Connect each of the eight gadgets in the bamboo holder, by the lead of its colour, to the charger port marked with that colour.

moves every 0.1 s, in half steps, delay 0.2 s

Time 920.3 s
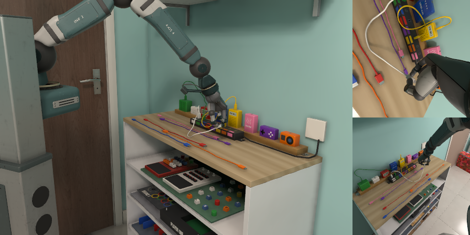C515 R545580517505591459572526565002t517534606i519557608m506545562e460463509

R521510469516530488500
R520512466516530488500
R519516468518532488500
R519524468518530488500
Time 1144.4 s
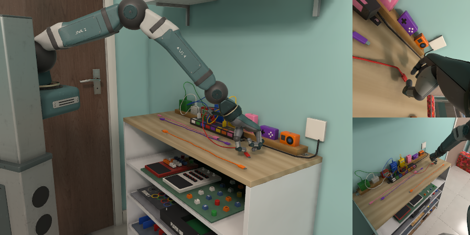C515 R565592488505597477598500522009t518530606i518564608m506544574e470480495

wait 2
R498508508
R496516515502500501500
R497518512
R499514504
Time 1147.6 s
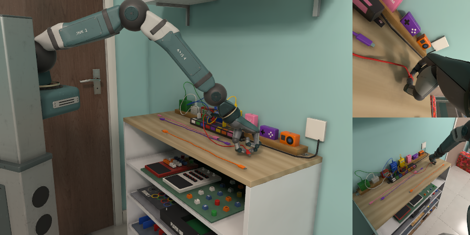C515 R565593490505597478598500522002t518534606i518558608m506544565e470481495

R500498500m500501499
hold
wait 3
R496460507500498500500
R489426518500496500500
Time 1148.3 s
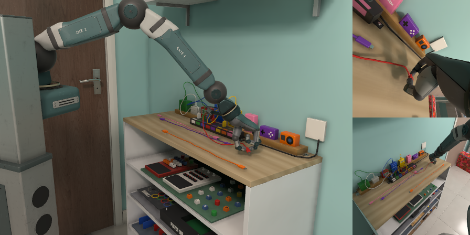C515 R565592490505597478598500522002t518534606i518558608m506545563e470480495

R470430541498492499500
R455458566498488501500
R452478582498484501500
R458488590498482499500
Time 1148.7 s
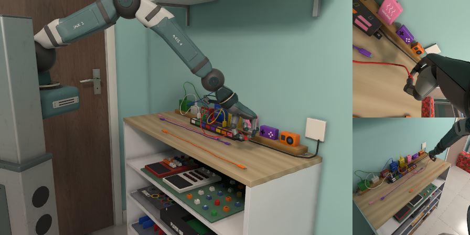C515 R560581496507597478596500526002t518534606i518558608m506545563e464468499

R484490593500482500500
R513492593499484502500
R541498584499486502500
R554504573500490500500
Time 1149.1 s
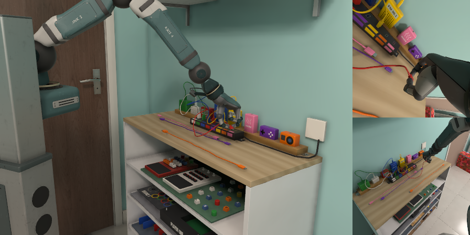C515 R554577515510597477592500539002t518534606i518558608m506545563e462465508

R551514556500492500500
R537526539
R519532522501498498500
R506534508
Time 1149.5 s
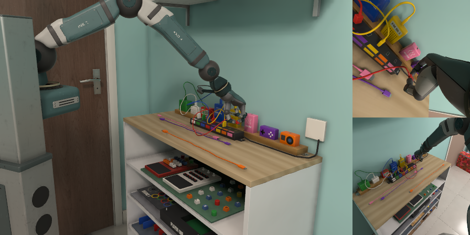C515 R565579528510597478589501545002t518534606i518558608m506545563e467474513

R499532502
R500530500
R500524500
R500518500
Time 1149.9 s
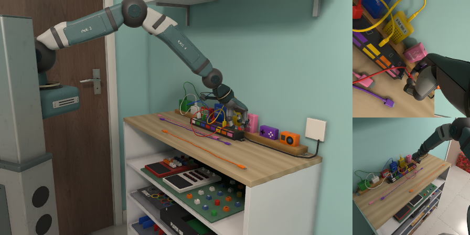C515 R566586530511597478589500546002t518534606i518558608m506545563e469480514

hold
hold
R498500499
hold
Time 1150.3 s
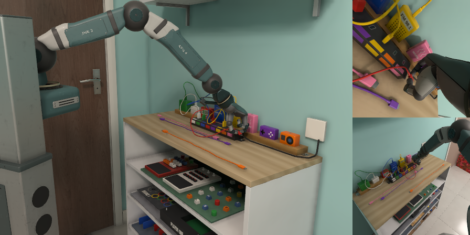C515 R566590530511597478589500546002t518534606i518558608m506545563e470481514

Rt500505498
R500504500t500504499i501494497
R500508500
R500510500t500503499i501495497
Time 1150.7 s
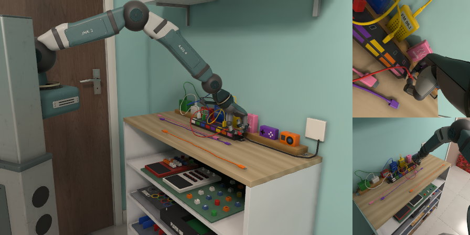C515 R566590530511597478589500546002t518534606i518558608m506545563e470481514

R500508500
R500508500i501496498
R500510500t500503499
R500508500
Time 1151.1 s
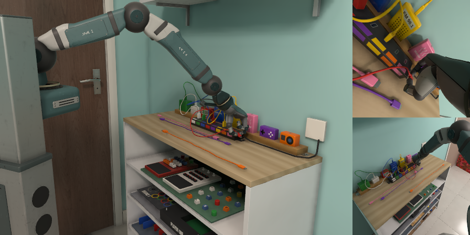C515 R566592530511597478589500546002t518534606i518557608m506545563e470483514

R500506500
Rm500500501
hold
hold
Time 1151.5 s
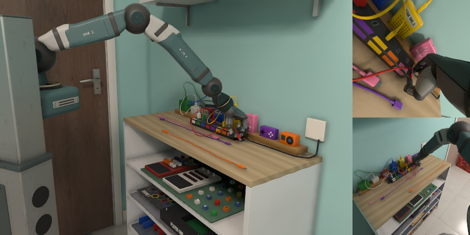C515 R566593530511597478589500546002t518534606i519557608m506545563e471483514

Rt500502499i500497498m500500501
R498502501
Rm500499502
R497502503t500501500
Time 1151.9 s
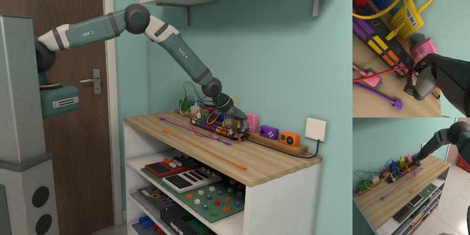C515 R566593530511597478589500546002t518534606i518557608m506545564e471483514

R497500503500500500500i500497499m500499502
hold
R499500502m500500502
R499502502t501502499
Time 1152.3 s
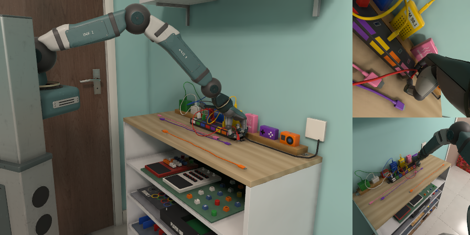C515 R566593531511597479589500546002t517533607i518557608m506544566e470483514

R497502503
Ri500498499
hold
hold
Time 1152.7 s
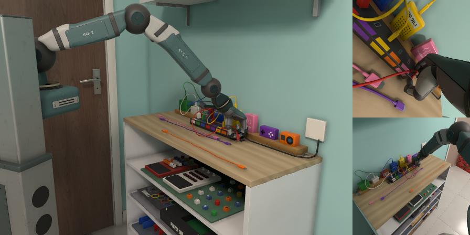C515 R565594531511597479589500546002t517533607i518557608m506544567e470483514

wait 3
R500500500t502504498i501496498m500500501
R500498500t501507496i501493496m500500499
R501496498t502509496i502492496m500501498
R501494496t502510496i502492496m500500497
R502484494m500500497
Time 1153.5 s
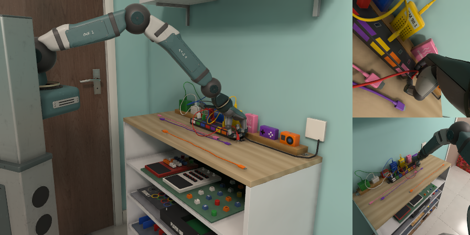C515 R565594531511597479589500546002t517534606i518557608m506544567e470483514

R504476495i501491495m500501497
R503464497
R500458500
R496460513498496499500
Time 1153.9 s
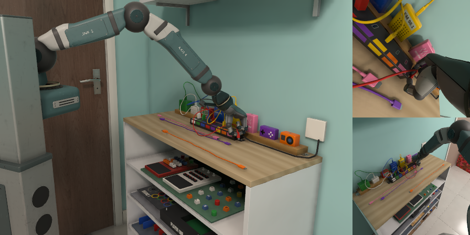C515 R566590530511597478589500546002t518534607i519557608m506545563e469480514

R496468530499492498500
R496484543499490496500
R495500546497488495500
R495506546498488493500
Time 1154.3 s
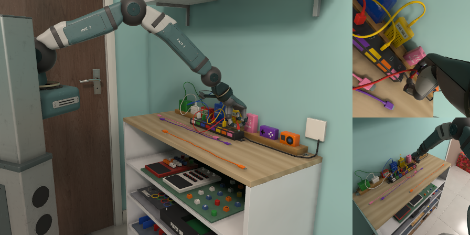C515 R566582534513597478587499549002t518534607i518557608m506545563e467476516

R496506545498490493500
R496502530499494496500
R499500512
R499500502500500500500
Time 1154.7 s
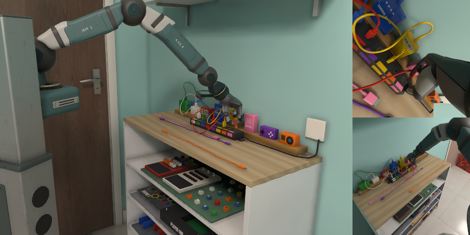C515 R565583543519596478583496556002t518534607i518557608m506545563e467477519

hold
hold
hold
R500508500498498499500t500508495i501493496
R498516499496496501500t500507496i501493497
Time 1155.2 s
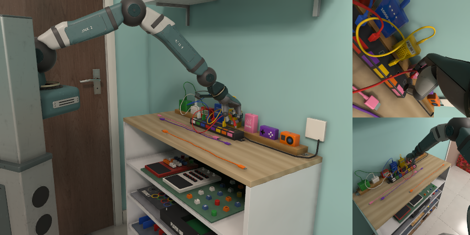C515 R565583544520596478583496556002t518534607i518557608m506545563e467477520

R498516499t500506496i501494497
R501510498t501506497
R501508498i501495497
R501506498t501505497
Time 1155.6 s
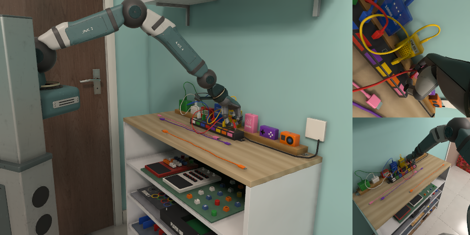C515 R565586544520595477581497558002t518534607i518557608m506545563e467479520

R503502497i501495498
R504498495t500505498
R504498493498500499500
R504498493
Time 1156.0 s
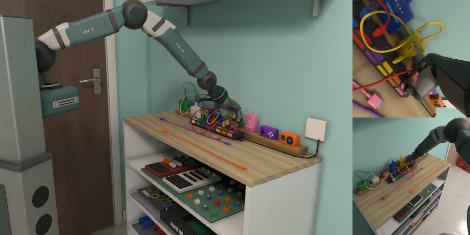C515 R565587543520595476582497558003t518534606i518557608m506545563e468479520

hold
Ri501496498
hold
hold
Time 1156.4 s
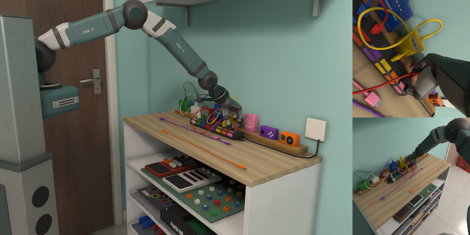C515 R566586542520595476581498558003t518534607i519557608m506545563e468480519

hold
hold
Rt501511494i501490494m500499502
Rt502519489i503483489
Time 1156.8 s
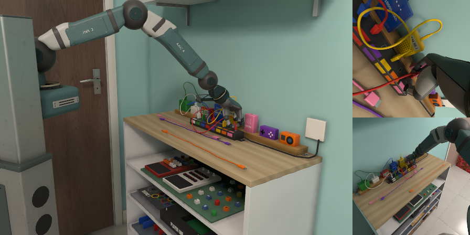C515 R566586542520595476581498558002t518534607i519557608m506545563e468480519

Rt503525483i505478483
R500498500m500500499
R500496500t503525483
R499494502i505477483
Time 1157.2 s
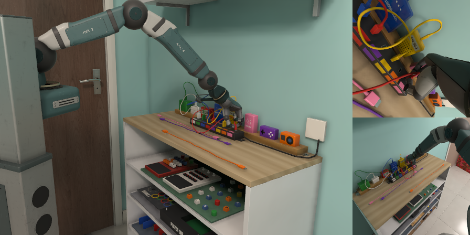C515 R566586542520595476581498558002t518534607i519557608m506544565e468479519

R499490502m500501499
R498486501
R498482501
R500480500
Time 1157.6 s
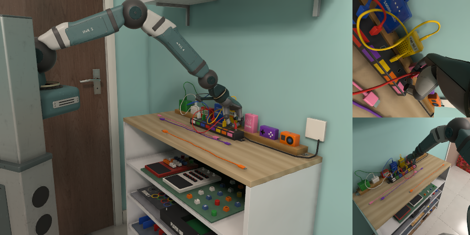C515 R566585542520595476581498558002t518534607i519557609m506545563e467478519

R500486500
R500496500500500500500
hold
hold
